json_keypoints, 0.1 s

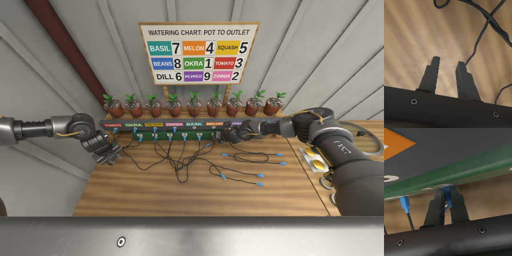R 610 -156 58, 48 31 -82, 2 -94 -34, 12. L 418 408 132, 6 8 -99, 78 -63 0, 27. Base. Head 0 52. Camera 126 1 780, 62 0 -79, 0 -100 0
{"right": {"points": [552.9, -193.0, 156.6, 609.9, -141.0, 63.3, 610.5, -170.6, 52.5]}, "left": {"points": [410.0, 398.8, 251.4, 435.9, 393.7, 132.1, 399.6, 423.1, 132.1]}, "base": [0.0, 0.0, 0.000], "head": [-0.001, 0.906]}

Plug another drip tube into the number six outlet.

{"right": {"points": [552.2, -192.9, 156.6, 609.0, -146.4, 61.2, 609.4, -165.2, 54.4]}, "left": {"points": [409.1, 398.3, 251.9, 435.1, 393.3, 132.6, 398.9, 422.7, 132.5]}, "base": [0.1, 0.0, 0.000]}
